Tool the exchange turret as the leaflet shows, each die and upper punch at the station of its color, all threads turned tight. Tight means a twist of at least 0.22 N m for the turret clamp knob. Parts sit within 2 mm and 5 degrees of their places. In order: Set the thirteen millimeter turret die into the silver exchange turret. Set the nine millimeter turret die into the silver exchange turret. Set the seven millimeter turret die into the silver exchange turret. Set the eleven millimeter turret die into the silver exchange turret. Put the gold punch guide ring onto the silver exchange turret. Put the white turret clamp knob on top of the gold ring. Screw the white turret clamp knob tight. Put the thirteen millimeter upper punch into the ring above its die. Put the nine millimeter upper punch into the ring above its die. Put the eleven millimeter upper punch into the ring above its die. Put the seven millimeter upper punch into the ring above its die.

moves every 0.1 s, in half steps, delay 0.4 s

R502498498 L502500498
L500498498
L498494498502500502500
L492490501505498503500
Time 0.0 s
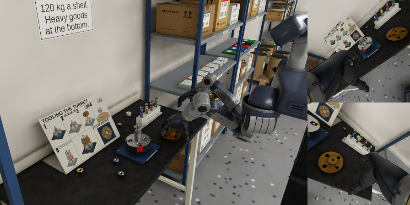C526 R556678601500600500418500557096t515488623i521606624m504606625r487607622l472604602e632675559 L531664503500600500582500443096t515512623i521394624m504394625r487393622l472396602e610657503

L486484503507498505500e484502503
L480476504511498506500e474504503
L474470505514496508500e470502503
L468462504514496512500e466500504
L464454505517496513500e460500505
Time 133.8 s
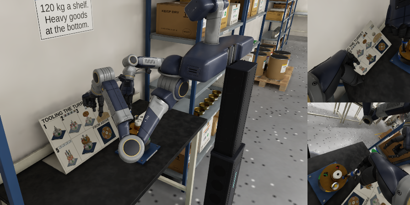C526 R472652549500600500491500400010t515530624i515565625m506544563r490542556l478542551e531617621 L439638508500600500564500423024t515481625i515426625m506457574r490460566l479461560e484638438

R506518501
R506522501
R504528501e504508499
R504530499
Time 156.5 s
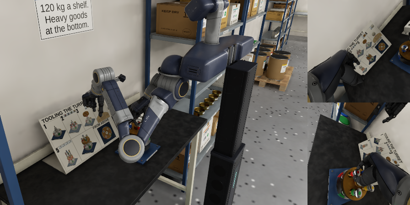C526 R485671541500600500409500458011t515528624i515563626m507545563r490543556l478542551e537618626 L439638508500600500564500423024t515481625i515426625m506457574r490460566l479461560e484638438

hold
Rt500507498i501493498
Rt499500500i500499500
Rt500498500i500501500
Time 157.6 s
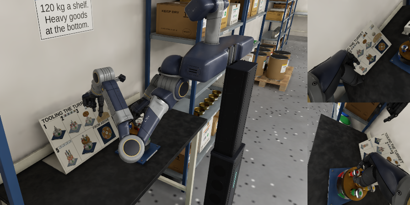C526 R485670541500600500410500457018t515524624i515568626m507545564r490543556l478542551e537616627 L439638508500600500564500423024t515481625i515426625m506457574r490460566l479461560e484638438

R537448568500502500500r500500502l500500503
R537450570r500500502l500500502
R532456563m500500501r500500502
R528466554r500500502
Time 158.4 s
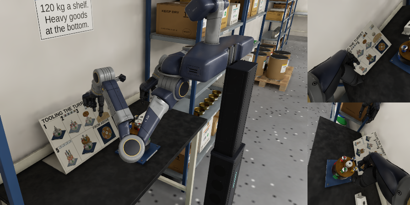C526 R497650565500600500409500458021t515522624i515572626m506543574r490540564l478539559e562603643 L439638508500600500564500423024t515481625i515426625m506457574r490460566l479461560e484638438

hold
hold
hold
hold
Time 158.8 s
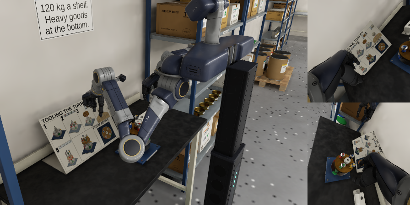C526 R498648568500600500409500458021t515522624i515572626m506543574r490540566l478539559e566601645 L439638508500600500564500423024t515481625i515426625m506457574r490460566l479461560e484638438

hold
hold
hold
hold
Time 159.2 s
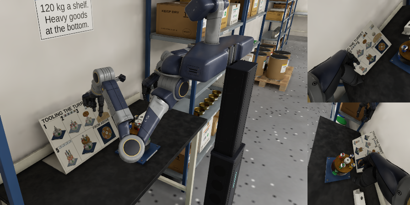C526 R498648568500600500409500458021t515522624i515572626m506543574r490540566l478539559e566601645 L439638508500600500564500423024t515481625i515426625m506457574r490460566l479461560e484638438

hold
hold
hold
hold
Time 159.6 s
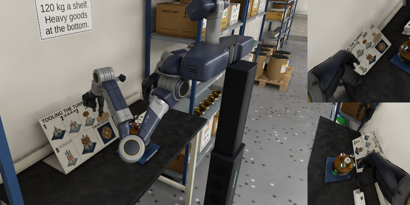C526 R498648568500600500409500458021t515522624i515572626m506543574r490540566l478539559e566601644 L439638508500600500564500423024t515481625i515426625m506457574r490460566l479461560e484638438

done
